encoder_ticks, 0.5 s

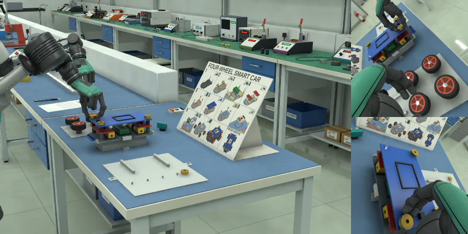R joints 149 21 -114 108 91 -91 118, 524 -57 114, 0 0 -100, 77 -64 0, 25, tips 15 26 124, 24 66 125, 7 67 125, -10 43 56, -22 41 51. L joints 117 55 -82 79 126 -89 -61, 568 233 137, 0 0 -100, 0 100 0, 31, tips 15 -23 124, 24 -70 125, 6 -70 125, -10 -40 66, -22 -39 60. Torso joints 113. Base. Camera 16 -1727 583, 43 86 -27, 89 -45 -1
3741,2290,752,3278,3084,1017,3388,25,15,26,124,24,66,125,7,67,125,-10,43,56,-22,41,51,3380,2675,1114,2952,3478,1038,1357,31,15,-23,124,24,-70,125,6,-70,125,-10,-40,66,-22,-39,60,113,0,0,2048

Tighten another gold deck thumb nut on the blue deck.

3680,2565,795,3393,3045,1394,2593,29,15,25,124,24,68,125,7,69,125,-10,41,64,-21,40,56,3379,2674,1114,2950,3477,1037,1356,31,15,-23,124,24,-70,125,7,-70,125,-10,-41,65,-21,-39,60,113,0,0,2048
